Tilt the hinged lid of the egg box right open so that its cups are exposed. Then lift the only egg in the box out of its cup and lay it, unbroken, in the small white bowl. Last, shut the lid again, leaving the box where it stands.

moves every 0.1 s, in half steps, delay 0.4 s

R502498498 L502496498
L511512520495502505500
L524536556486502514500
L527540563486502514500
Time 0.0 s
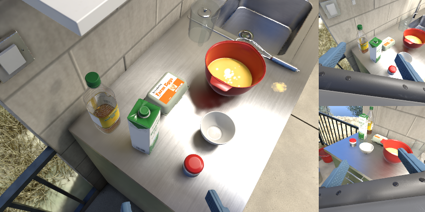C560 R651614326404526511501463593110e760695261 L510580262475540588596523517110e482649140

L518526541490502511500
L513516524493502507500
L509512520495502505500
L511512520495502503500
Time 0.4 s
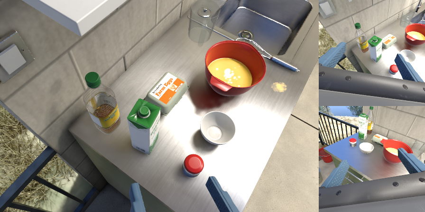C560 R651614326404527511501463593110e760695261 L513585270473544585594530514110e480642139

L511514518495502505500
L510512518495500505500e493448503
L509514520493500505500e496484526
L510518526493502507500e504532557
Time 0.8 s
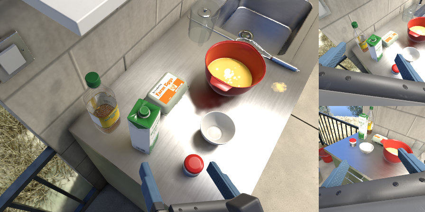C560 R651614326404527511501463593110e760695261 L515589276472547584593535512110e477629137

L513522532491502509500
R502496498 L516524539491502509500
L518524539491502509500
R505496497 L523532550488502512500
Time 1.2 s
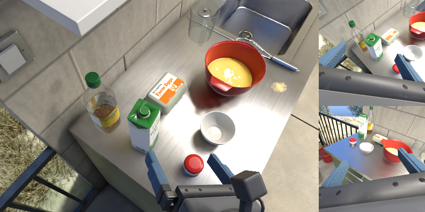C560 R651614326404526511501463593110e760695261 L517593282470550581591540510110e475619138

L528544569483504518500
L534554584479504521500
L534556586477502521500e538536623
L534556584479502519500e536520609
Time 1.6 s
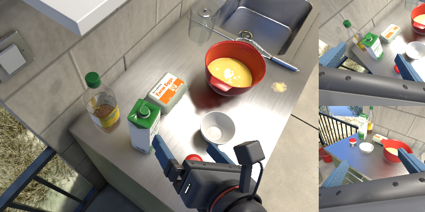C560 R651614327404527511501463593110e760695261 L519599290468554578589546505110e477630154

L532554582479504519500e540522601
L532554584479504521500
L532554584479504521500
L532556584479504521500e545504592
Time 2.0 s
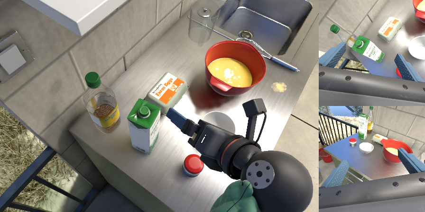C560 R651614327404527511501463593110e760695261 L526611308461560570581558494110e484640178

L530554583481504519500e535476580
L524556580481504519500e532464573
L520562580481504517500e534464572
L510566570484502516500e537484564
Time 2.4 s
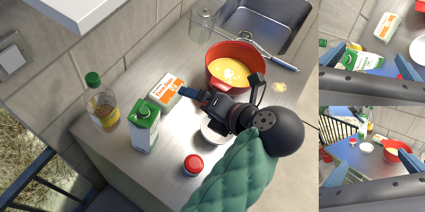C560 R651614326404527511501463593110e760695261 L532624327454565561571568482110e492643198

L501568563486502514500e534496554
L486572551488504510500e523494536
L474572539491502509500e515500520
L466574527493502507500e516514516
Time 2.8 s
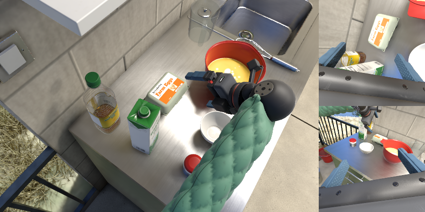C560 R651614326404526511501463593110e760694261 L537637345446566552560574470110e498636213

L464578525493502505500
L473554516
L491520507
hold
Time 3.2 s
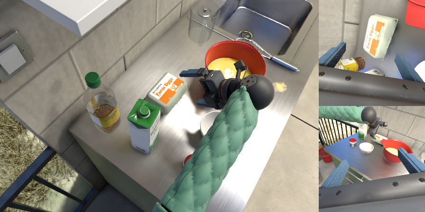C560 R651614326404527511501463593110e760694261 L533653356441566547554575462110e502634220

hold
hold
hold
hold
